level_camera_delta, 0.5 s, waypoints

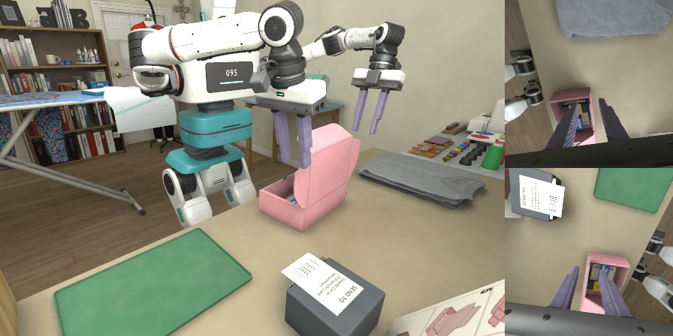R 92 211 534, 18 97 18, -72 0 69, 40. L 333 212 780, -18 97 -18, 72 0 -70, 40. Base. Camera 1213, 0 40 92, 100 0 0

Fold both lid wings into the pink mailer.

R501539503499501499490 L489538487499500500490
